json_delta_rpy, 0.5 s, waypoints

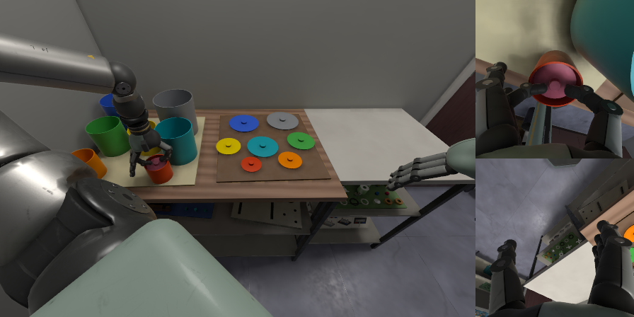R 545 -128 235, 0 0 -100, 0 100 0, 126, tips 0 -75 145, 23 74 147, 0 74 147, -23 74 147. L 272 575 81, 0 0 -100, 88 -48 0, 25, tips 0 24 128, 23 -81 144, 0 -19 130, -23 -81 144. Base. Head 40 45. Camera 115 54 563, 54 45 -71, 64 -77 0

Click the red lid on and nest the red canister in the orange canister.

{"right": {"position": {"x": 0.0, "y": -0.2, "z": 0.0}}, "left": {"position": {"x": 38.2, "y": -33.3, "z": 57.3}, "rotation": {"roll": 0.1, "pitch": 0.0, "yaw": -0.6}, "grip": 0.27, "thumb": {"thumb_x": 0.0, "thumb_y": 3.6, "thumb_z": 0.9}, "index": {"index_x": 0.0, "index_y": -19.5, "index_z": -12.4}, "middle": {"middle_x": 0.0, "middle_y": -6.0, "middle_z": 1.0}, "ring": {"ring_x": 0.0, "ring_y": -21.0, "ring_z": -14.0}}, "head": {"pan": -0.2, "tilt": 0.0}}
